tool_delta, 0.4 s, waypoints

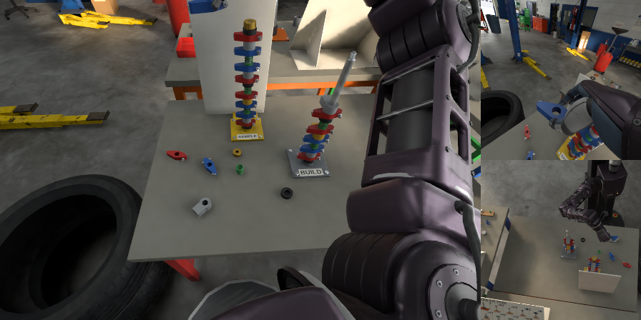R -51 112 456, -44 87 -23, -47 0 88, 12, tips 13 23 104, 14 58 105, 5 38 52, -9 36 47, -19 35 42. Base. Head -28 52. Camera 1265, 0 79 61, 100 0 0

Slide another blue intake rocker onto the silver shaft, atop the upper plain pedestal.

R500500499500500500488t502519493i501481494m500500500r501499501l500500500 B492478380
